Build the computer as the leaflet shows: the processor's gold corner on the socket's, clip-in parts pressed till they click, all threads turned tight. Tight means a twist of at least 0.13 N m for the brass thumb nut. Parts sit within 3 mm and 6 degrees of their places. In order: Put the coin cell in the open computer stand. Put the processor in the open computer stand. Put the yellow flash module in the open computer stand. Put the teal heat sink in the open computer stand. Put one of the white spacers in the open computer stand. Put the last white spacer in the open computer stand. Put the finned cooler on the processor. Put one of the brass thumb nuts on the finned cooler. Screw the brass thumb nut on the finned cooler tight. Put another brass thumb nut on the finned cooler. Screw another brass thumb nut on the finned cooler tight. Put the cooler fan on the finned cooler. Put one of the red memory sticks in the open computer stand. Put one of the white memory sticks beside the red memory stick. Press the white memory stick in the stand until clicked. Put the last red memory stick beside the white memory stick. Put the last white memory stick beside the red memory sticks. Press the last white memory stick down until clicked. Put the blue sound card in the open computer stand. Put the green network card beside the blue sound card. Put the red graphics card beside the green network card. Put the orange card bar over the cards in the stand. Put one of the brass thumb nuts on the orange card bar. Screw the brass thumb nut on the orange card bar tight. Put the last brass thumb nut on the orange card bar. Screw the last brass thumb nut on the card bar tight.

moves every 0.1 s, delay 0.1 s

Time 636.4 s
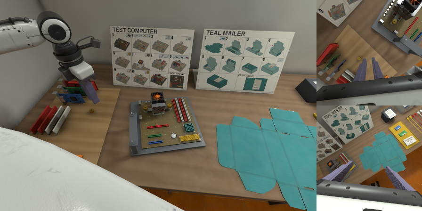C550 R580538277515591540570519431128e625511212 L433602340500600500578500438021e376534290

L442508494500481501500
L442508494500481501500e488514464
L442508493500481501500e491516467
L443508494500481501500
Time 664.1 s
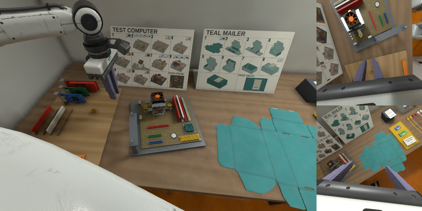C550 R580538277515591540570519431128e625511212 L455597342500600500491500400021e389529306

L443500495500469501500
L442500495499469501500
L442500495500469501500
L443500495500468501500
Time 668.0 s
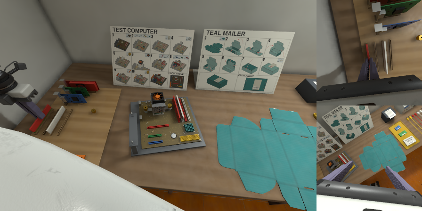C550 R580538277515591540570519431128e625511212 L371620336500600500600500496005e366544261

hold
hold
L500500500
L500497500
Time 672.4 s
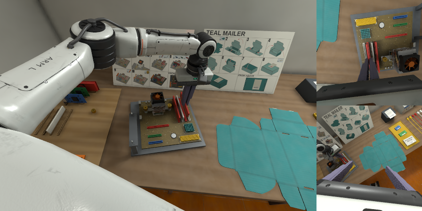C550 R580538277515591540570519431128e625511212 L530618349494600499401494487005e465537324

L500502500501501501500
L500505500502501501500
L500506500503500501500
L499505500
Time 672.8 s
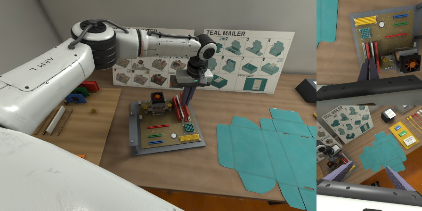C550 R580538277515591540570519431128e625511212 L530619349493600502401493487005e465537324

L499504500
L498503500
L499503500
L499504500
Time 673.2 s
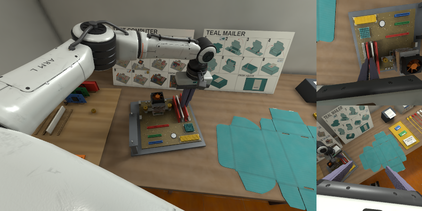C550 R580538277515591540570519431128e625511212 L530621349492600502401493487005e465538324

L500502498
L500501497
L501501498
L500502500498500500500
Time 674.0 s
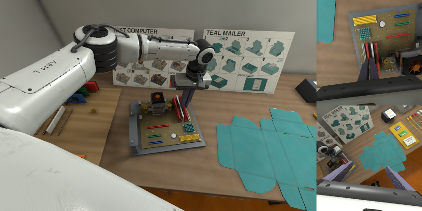C550 R580538277515591540570519431128e625511212 L530622349492600499401492488005e466540324

hold
hold
L501500500500500500510
L502500501500500500506
hold
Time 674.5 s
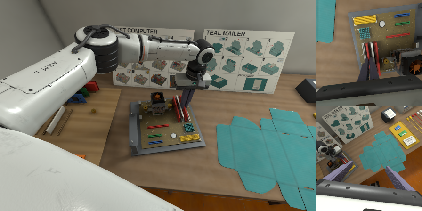C550 R580538277515591540570519431128e625511212 L530623349492600499401492488005e466540323

L502499500
L499495500
L499490500
L500489500
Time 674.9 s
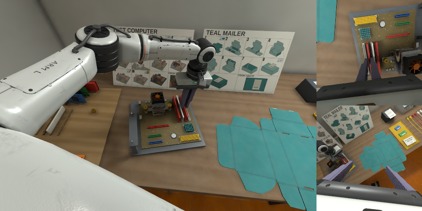C550 R580538277515591540570519431128e625511212 L530621349492600499401492488011e466540323

L500490500500500499500
L498495500501500496500
L496498500501500493500
hold
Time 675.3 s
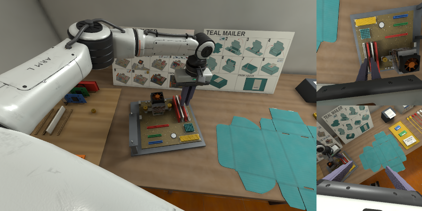C550 R580538277515591540570519431128e625511212 L530618349496600500401497488011e463538324

hold
hold
L500501500500500500489
hold
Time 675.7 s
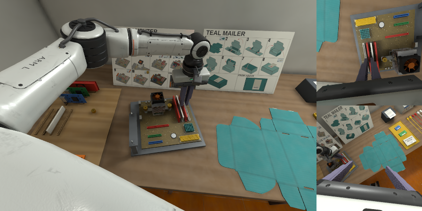C550 R580538277515591540570519431128e625511212 L529618349499600500401499488011e459538325

hold
hold
hold
hold
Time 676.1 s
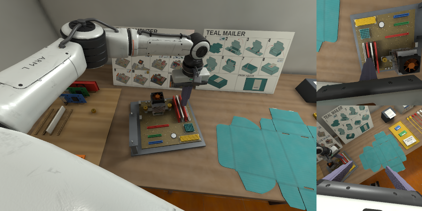C550 R580538277515591540570519431128e625511212 L529618349499600500401499488000e459538325

hold
L500503500
L500505500
L500505500
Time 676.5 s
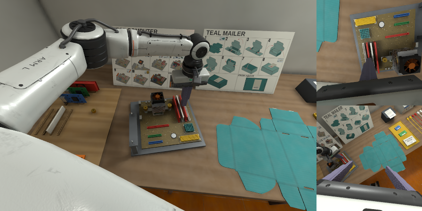C550 R580538277515591540570519431128e625511212 L529619349499600500401499488000e459538325

L500503500
L500502500
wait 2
L500504500
L500507500
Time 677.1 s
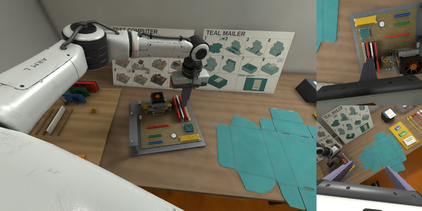C550 R580538277515591540570519431128e625511212 L529620349499600500401500488000e460539325

L499510500
L499513500
L499516500
L499518500
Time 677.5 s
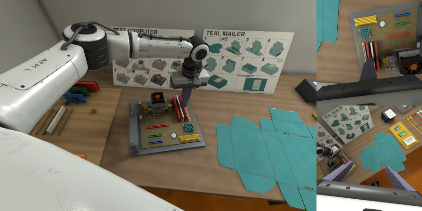C549 R580538277515591540570519431128e625511212 L530620349500600501401500488000e460539326

L499518500
hold
L499514500e501503500
L499510500e500500500
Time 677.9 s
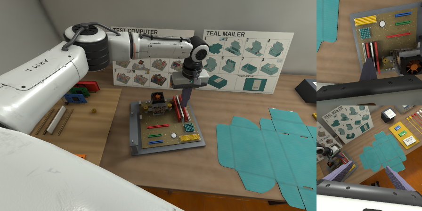C549 R580538277515591540570519431128e626511213 L530620350500600500401500488000e460539326

L499506500
L499502500
L499501500
hold
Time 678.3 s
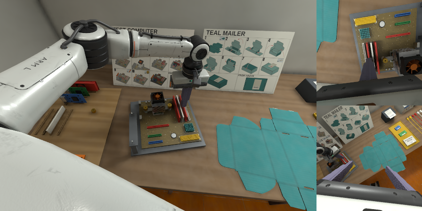C550 R580538277515591540570519431128e625511212 L529620349499600500401499488000e460538325

hold
hold
hold
L498486500500499500500
L495471499500497500500
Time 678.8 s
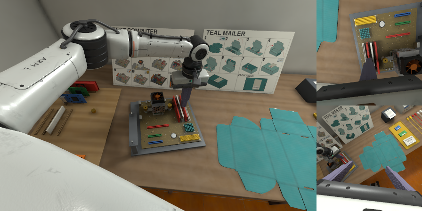C550 R580538277515591540570519431128e625511212 L529618349499600500401499487000e459537325

L485461498500491500500
L474462497500484500521e469477503
L467470497500480500500e464479502
L464479496499479500500
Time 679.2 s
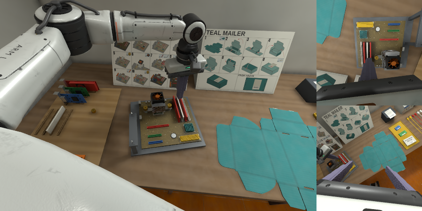C550 R580538277515591540570519431128e625511212 L519602348500600501406500467000e447528327

L462486496499477500500
L460490496500476500500
L455494495499473501500
L451495495499471501500e457495491
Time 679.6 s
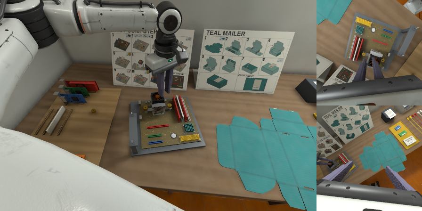C550 R580538277515591540570519431128e625511212 L504598346500600501421501439021e434526326

L448498495499469500500e453497487
L445499494500467500500e449500482
L442500494500465501500e449503478
L442500494499465501500e453504475
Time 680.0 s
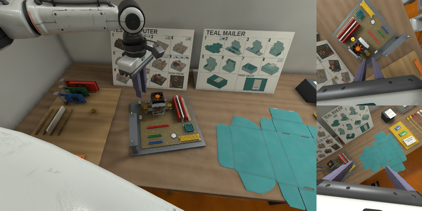C550 R580538277515591540570519431128e625511212 L477597344500600501464501407021e407526318

L443500494499465500500
L443500494499466500500
L443500494500466501500
L443500494500465501500
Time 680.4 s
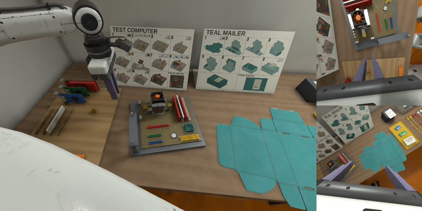C550 R580538277515591540570519431128e625511212 L453596341500600501516500401021e387529304

L443500494499465501500
L443500494499466501500
L443500495500466501500
L444501495500467501500
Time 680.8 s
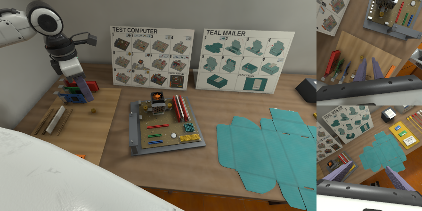C550 R580538277515591540570519431128e625511212 L428596339500600500563500423021e374535287

L448503494500469500500
L452504495500471500500
L457506496500474501500
L461509496500477501500e495511479
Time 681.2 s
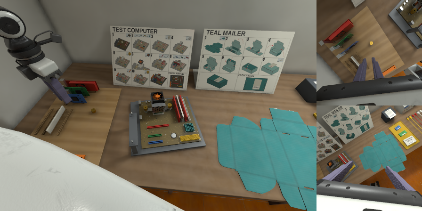C550 R580538277515591540570519431128e625511212 L406598337500600500591500457021e368539273

L464513496500479501500e496510482
L466517496500480500500
L469524497500482500500
L475529498500485500500
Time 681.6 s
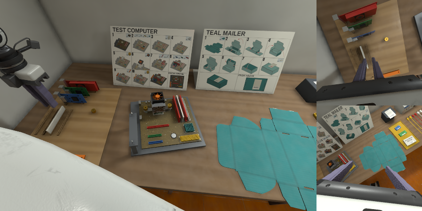C550 R580538277515591540570519431128e625511212 L391606335500600500599500487021e366542265

L485529499500491501500
L493526499500496501500
L498515500
L500505500
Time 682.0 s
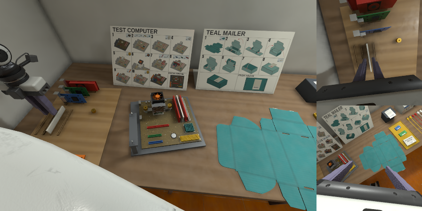C550 R580538277515591540570519431128e625511212 L387616335500600500600500496021e366542263

hold
hold
L499509500
L498518500500499499500e500502499
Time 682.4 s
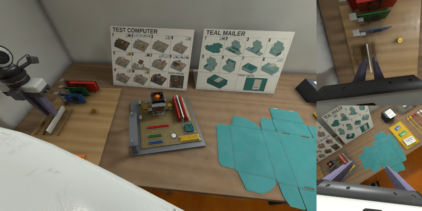C550 R580538277515591540570519431128e625511212 L387618335500600500600500496021e366542263

L498521500e500502500
L499518500e500500501
L500511500e500501500
Le500500500
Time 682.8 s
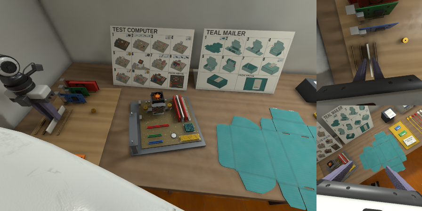C550 R580538277515591540570519431128e625511212 L387625335500600500600500496021e366542264

hold
L500500500500500500479
hold
hold
hold
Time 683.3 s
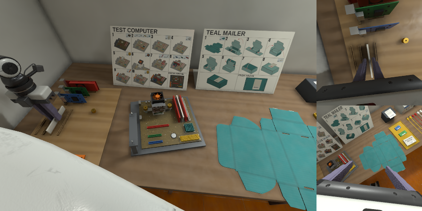C550 R580538277515591540570519431128e625511212 L387625335500600500600500496015e366542264

hold
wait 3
L500498500
L500487500
L500478500
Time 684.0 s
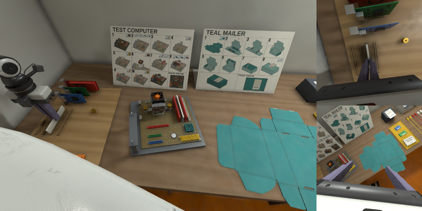C550 R580538277515591540570519431128e625511212 L387624335500600500600500496005e366542264

L500483500
L500493500
hold
hold
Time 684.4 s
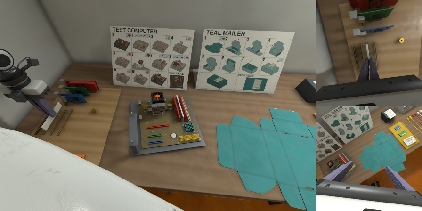C550 R580538277515591540570519431128e625511212 L386619335500600500600500496005e366542263

L501485500
L501468500
L504457500500502500500e500503499
L509455500500505500500e501502505
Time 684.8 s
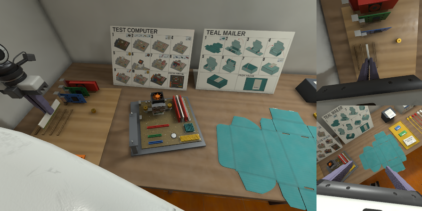C550 R580538277515591540570519431128e625511212 L387609335500600500600500496005e366542263

L519462502500511500500e502498512
L530472503499518500500
L542484504499524500500
L551494505499529500500
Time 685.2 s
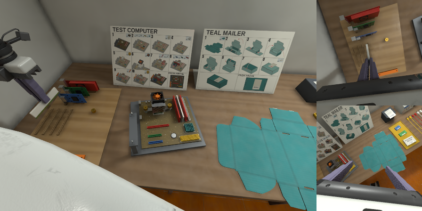C550 R580538277515591540570518431128e625511212 L397594336500600500597500476005e367540270

L556499506500532499500
L558500505499533498500
L558500505499533499500
L557500506500533499500
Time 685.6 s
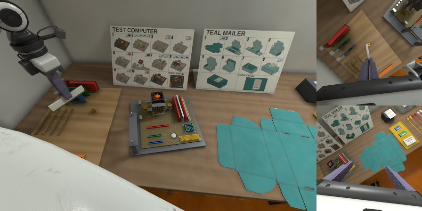C550 R580538277515591540570518431128e625511212 L421594338501600498574498433005e373535285

L558500506500533499500e525485539
L558500505499533499500
L557499506499533499500
L557500506499533499500
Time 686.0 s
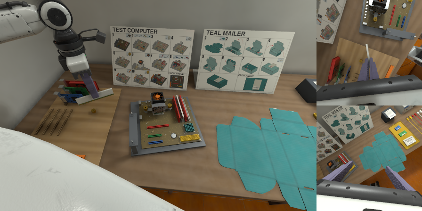C550 R580538277515591540570518431128e625511212 L443594340500600497539498408005e382530298

L557500506500533499500
L557500506500533499500e544489532
L557500506500533499500
L557499506500533500500
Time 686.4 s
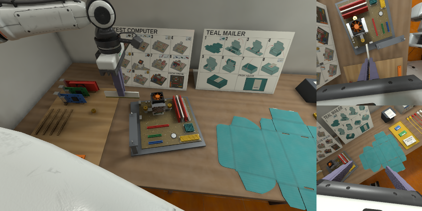C550 R580538277515591540570518431128e625511212 L471594342498600496483496402005e406525317

L557500505499533500500
L557500506499533500500
L557500507500533499500e555498513
L557500507500533500500e557498508
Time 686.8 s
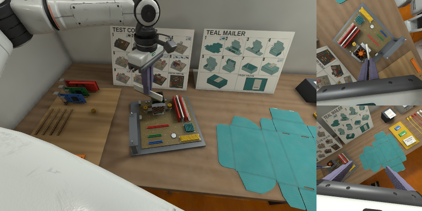C550 R580538277515591540570518431128e625511212 L497594345496600495438493422005e431524326

L557500507501533500500e560501504
L556501506501533500500e559503499
L550505506500530500500e554506495
L543511506500526500500e547509492
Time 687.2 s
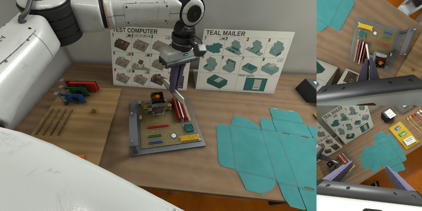C550 R580538277515591539570518431128e625511212 L521595347493600497408492462005e457526325

L532519505501519499500e534511493
L521526504501512499500
L511533504501507499500
L505538503501503500500
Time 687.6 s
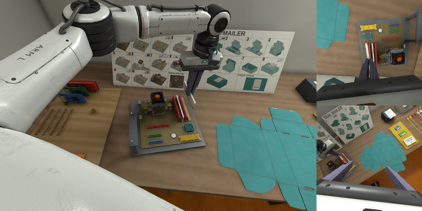C550 R580538277515591540570518431128e625511212 L533602348493600499401493485005e468530323

L501536501
L500529500500500500500
L499516501
hold
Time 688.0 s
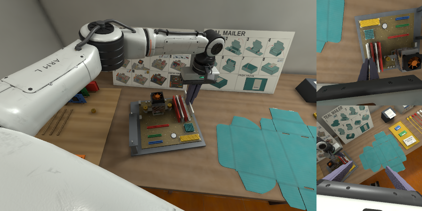C550 R580538277515591540570519431128e625511212 L534618348493600499401492488005e470539322

L500500500
hold
L500500500
L499502501502500500500
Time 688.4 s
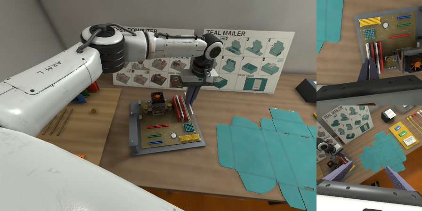C550 R580538277515591540570519431128e625511212 L534618349493600499401493488005e470539322

L499505502503500500500
L499505502
L498504501501500500500
L498504501
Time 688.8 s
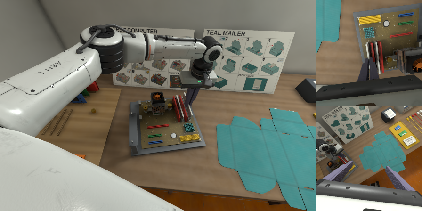C550 R580538277515591540570519431128e625511212 L534620349493600502401493488005e469539322

L499504500
L500503498
L501501496
L501501497499500500500
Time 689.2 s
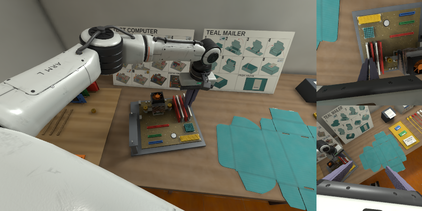C550 R580538277515591540570519431128e625511212 L534621349493600503401493488005e469540323

L500502499498500500500
L500502500497500500500
L500502500
L500501500499500499500
